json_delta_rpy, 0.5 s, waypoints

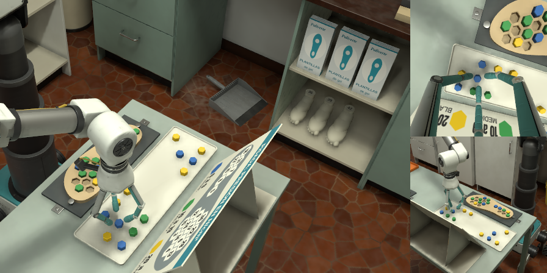R 506 -186 37, 0 0 -100, 23 97 0, 32, tips 0 -22 199, 19 12 199, -19 11 199. Camera 980 -755 1143, -29 61 -74, 86 51 9

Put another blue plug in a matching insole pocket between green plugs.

{"arm": {"position": {"x": 4.7, "y": -1.7, "z": -10.1}, "rotation": {"roll": -0.1, "pitch": -0.4, "yaw": -1.6}, "grip": 0.17, "thumb": {"thumb_x": 0.0, "thumb_y": 2.0, "thumb_z": 0.0}, "index": {"index_x": -1.0, "index_y": -1.0, "index_z": 0.0}, "middle": {"middle_x": 2.0, "middle_y": -1.0, "middle_z": 0.0}}}
